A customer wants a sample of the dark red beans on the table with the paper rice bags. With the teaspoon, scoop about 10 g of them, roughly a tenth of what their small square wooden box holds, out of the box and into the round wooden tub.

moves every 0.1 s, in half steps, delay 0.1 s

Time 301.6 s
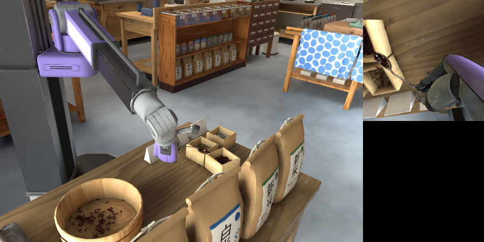C528 R502635450516532593491595469000t514541622i523553621m506553623r492529564l483531557e479587433

R521496523486518505500
R532496530482524505500
R536496536478528507500
R536496536478530507500
R534494532475526511500
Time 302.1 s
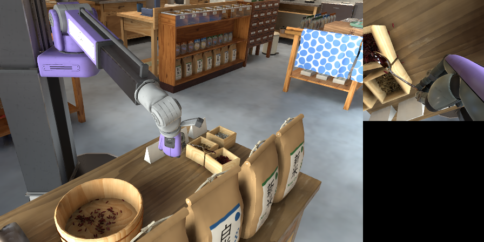C528 R509635455529543586482590461000t514541622i523553621m506553623r492529564l483531557e481583444

R531492526473520518500
R529492522471512524500
R527492519471508526500
R525492517471506526500
R523492517473506525500
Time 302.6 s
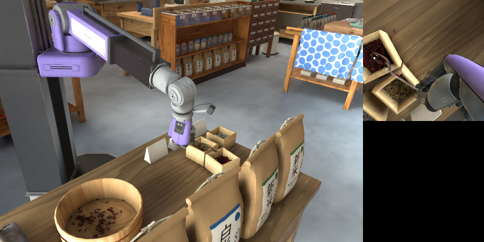C528 R516634461532565569462575446000t514541622i523553621m506553623r492529564l483531557e490576461

R523492517473506525500
R525492517471506526500
R525492515471504526500
R523494517473504527500t502517492i499493497
R521496515475504527500
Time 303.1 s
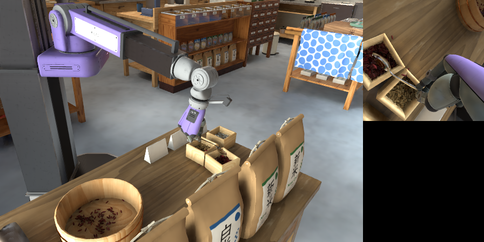C528 R522633464519585550445551434000t514541622i523552620m506553623r492529564l483531557e505573474

R521496515476502529500
R521496515476500529500
R519498515476500529500
R519500515476500529500
R517500513476500529500
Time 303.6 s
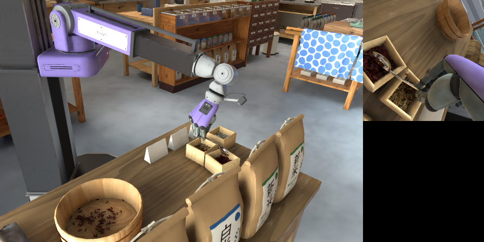C528 R526633466497595531435522427000t514542622i524553621m506554623r492529564l483531557e521575486

R517498513478500531500
R517500513478500529500
R515500511483500523500t502516493m499492496
R508500508487500517500
R502498504
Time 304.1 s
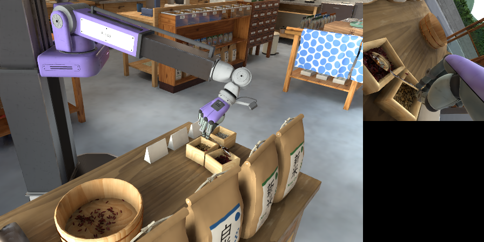C528 R530633469474596513434492426000t514542622i524553621m506554623r492529564l483531557e536582496

hold
hold
hold
hold
hold
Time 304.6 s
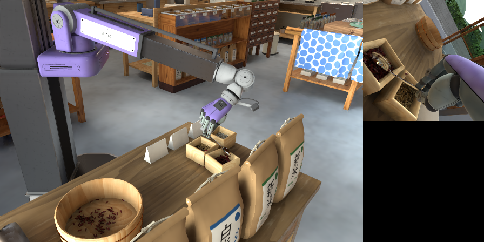C528 R530633469471595510434488426000t514541622i524553621m506554623r492529564l483531557e538583497

R498498498
hold
hold
hold
hold
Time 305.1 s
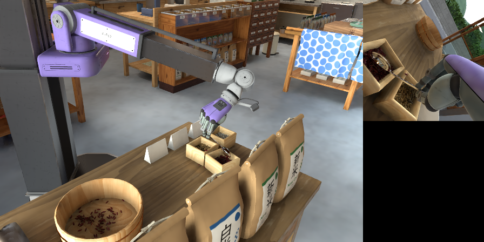C528 R530633469471595510434488426000t514541622i524553621m506554623r492529564l483531557e538583497

R494496498502500498500
R488490495506500492500
R475480487511500485500
R467472480517500479500
R458468470523494477500
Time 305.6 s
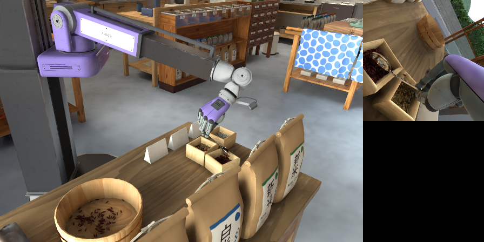C528 R528632468475596514434493425000t514541622i524553621m506554623r492529564l483531557e534580495

R458468462525486477500
R457470454523478479500
R459474450521474483500
R461480450521470485500
R463484450521470485500
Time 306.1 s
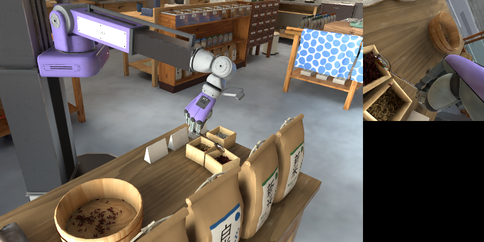C528 R519625459489595530445519419000t515542622i524553621m506554623r492529564l483531557e516569482

R463490450521470485500
R461496450521472485500
R461498450521472485500
R461500450521470485500
R463500450521470485500
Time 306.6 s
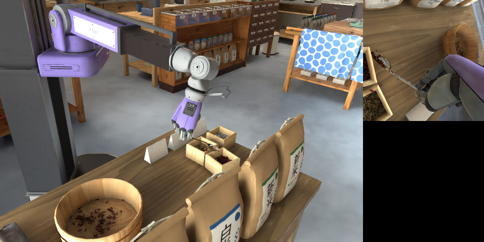C528 R510623447491589545469541414000t515542622i524553621m506554623r492529564l483531557e501565466

R463500450521470485500
R463504450521470485500
R463510450523470485500
R463524450523472485500
R463536450521472485500
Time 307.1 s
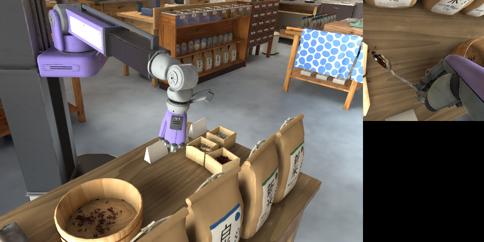C528 R501624436488580558497559419000t515542622i524554621m506553623r492529564l483531557e488565448

R465548452521472485500
R468552458519474487500
R478558471514482491500
R489562487506492496500
R498560498
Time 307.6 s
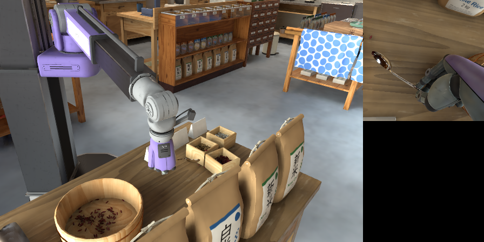C528 R493636425482571568521571432000t515542622i524554621m506553623r492529564l483531557e479577429

R498556502
R500546502
R498538502
R500528500
R500522502
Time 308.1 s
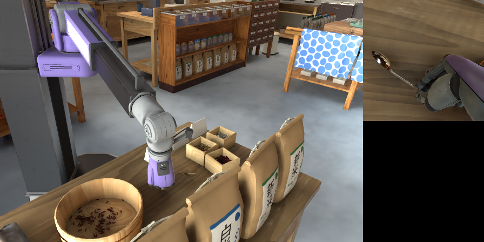C528 R493648424482570569522571433000t515542622i524554621m506553623r492529564l483531557e479588428

R500514502
hold
hold
R500498500
hold
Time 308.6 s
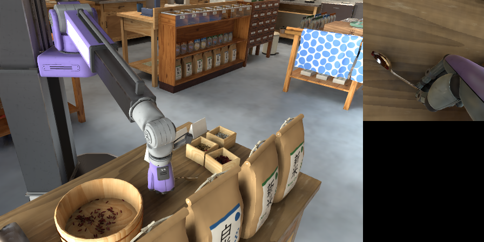C528 R493652425482571569522571433000t515542622i524554621m506553623r492529564l483531557e479591428

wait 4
R500498502
hold
hold
R500496502500498498500t501508497i499495498m500496498r500500499
Rt499500500i500501500m499500500r499500500
R500494502t500499500m500501500r499500500
Rm500501500r500500499
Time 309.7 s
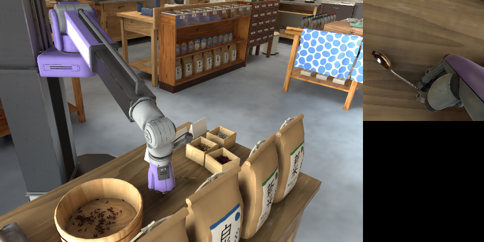C528 R493652425482571568523570433000t515541622i524554621m506554623r492529564l483531557e479591428

R500494502t500500499i500500499m500501500r500500499
Rt500499500i500501500m500502500
R500496498t500495500i501505501m500505500r500500501l500500501
R502498494t500491500i501512502m500509500r500500503l500500502
R503496488t500493500i500512502r499502509l500500509
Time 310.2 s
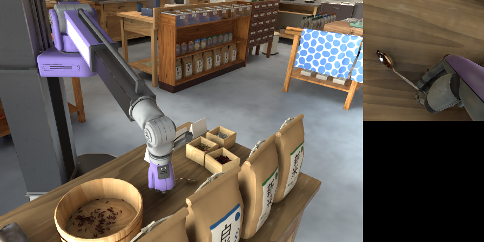C528 R493651425482571568523570433002t515539622i524557621m506556623r492529565l483531557e479590428

R505494484i499509501l500500506
R505488480i499503500r499501506l500501509
R505482482r500501504
R503472486i500499500r500501503l500501506
R501464490i500498500r500501502l500501502
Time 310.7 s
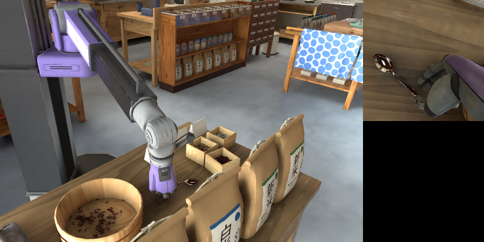C528 R495649420482571568523570433021t515531622i524569623m506564623r491530575l482531567e480589424

R501454490r500500501l500501502
R502446492i500497500l500501502
R502438492
R503434490i500497500
R502442492
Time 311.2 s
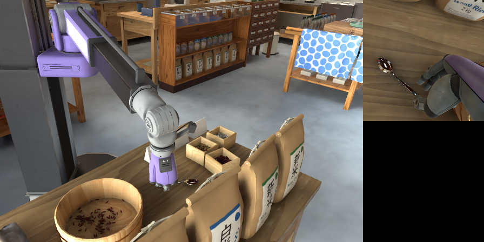C528 R495638418483571568523570433019t515531622i524566623m506564623r491531578l482532570e480579422

R502456494
R500476498
hold
hold
hold
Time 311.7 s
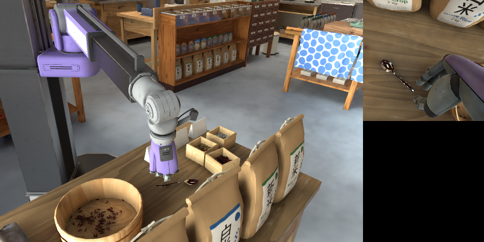C528 R496630416482571568523570433018t515531622i524564623m506564623r491531578l482532570e481572421

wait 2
R504498504500496498500t500499500i500501500m500501500
R508498508498490496500t500495500i500505500m500505500
R517500513496482492500t500492500i500508500m500508500
R525500521495474488500t501490500i500510500m500510500
R531500526495468484500t501489500i500511500m500511500
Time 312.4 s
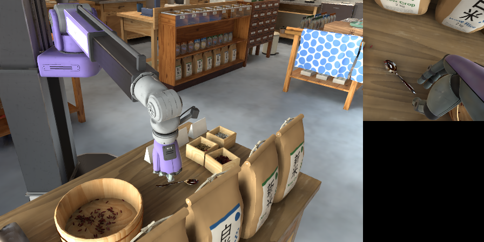C528 R498630418479573566531568434030t514525622i524570623m506570623r491531578l482532570e482572422

R533500526493464482500t500489500i500511500m500511500
R533502526493464482500t500488500i500511500m500511500
R534502528493464482500t500488500i499508500m500511500
R536502528493464482500t500488500i499509500m500511500
R534502528493462480500t500489500i500511499m500511500
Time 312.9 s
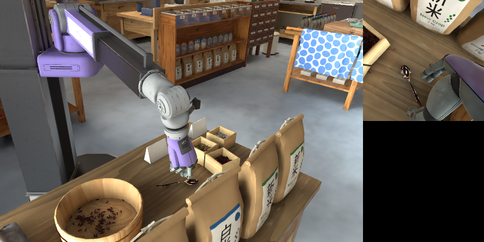C528 R506631423472579554558559444064t515508622i524586623m506588623r491531578l482532570e486572429

R533502526493464480500t500489500i500512498m500511500
R534502528493464482500t500489500i500511497m500511500
R534500528493464482500t500491500i500508498m500509500
R532500528493464482500
R532502528495464482500
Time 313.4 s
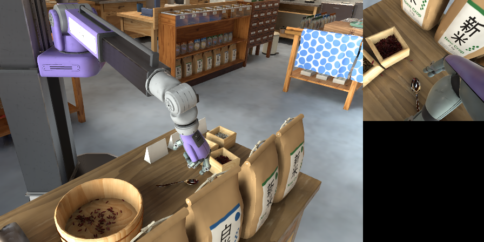C528 R514632429470587540581545463093t515491622i524602620m506604623r491531578l482532570e489573436

R532502528495464482500
R533502526493464482500i500501500
R531500526493464480500
R531502526493464482500
R531502526495464482500
